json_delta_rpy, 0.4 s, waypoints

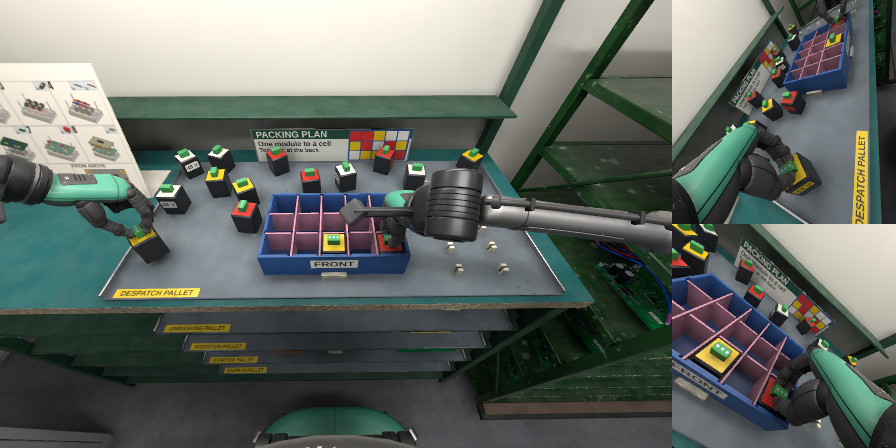R 422 -110 86, 4 -1 -100, 100 2 4, 9, tips 15 35 124, 24 58 125, 7 58 125, -10 43 56, -22 41 51. L 438 370 98, 0 0 -100, -69 72 0, 9, tips 15 -35 124, 24 -59 125, 7 -58 126, -10 -40 61, -21 -40 55. Base. Head -1 43. Camera 125 -1 461, 66 -1 -75, -1 -100 0

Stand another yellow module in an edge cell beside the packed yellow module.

{"right": {"position": {"x": -0.3, "y": -0.2, "z": 0.0}, "grip": 0.00, "thumb": {"thumb_x": 1.2, "thumb_y": 20.9, "thumb_z": -8.0}, "index": {"index_x": -2.1, "index_y": -9.8, "index_z": -3.8}, "middle": {"middle_x": -1.1, "middle_y": -10.4, "middle_z": -5.1}, "ring": {"ring_x": -0.1, "ring_y": 0.3, "ring_z": -0.2}, "little": {"little_x": 0.4, "little_y": 0.0, "little_z": 0.0}}, "left": {"position": {"x": 0.0, "y": 0.4, "z": 5.2}, "grip": 0.00, "thumb": {"thumb_x": 2.7, "thumb_y": -23.2, "thumb_z": -9.4}, "index": {"index_x": -2.1, "index_y": 10.6, "index_z": -3.7}, "middle": {"middle_x": -1.3, "middle_y": 11.7, "middle_z": -5.4}, "ring": {"ring_x": 0.1, "ring_y": -1.0, "ring_z": -4.4}, "little": {"little_x": 0.0, "little_y": -0.2, "little_z": -2.9}}, "base": {"forward": 0.0, "left": -0.1, "turn_left": 0.0}}
